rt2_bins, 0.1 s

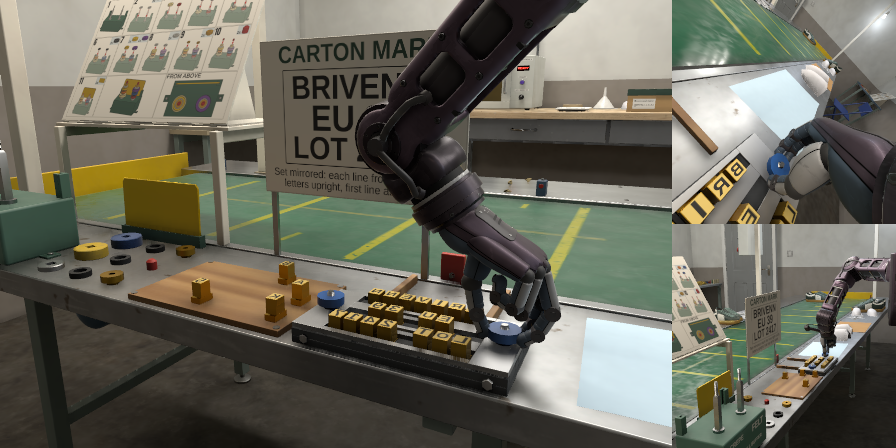R 414 -283 28, 0 0 -100, 14 -99 0, 22, tips 12 21 104, 20 56 105, 5 56 105, -9 35 48, -18 35 43. Base. Camera -54 -371 242, 84 48 -24, 49 -87 -1

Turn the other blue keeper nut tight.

0 128 128 128 128 127 86 233 128 128 128 128 128 128 128 128 128 128 128 128 128 128 128 128 128 128
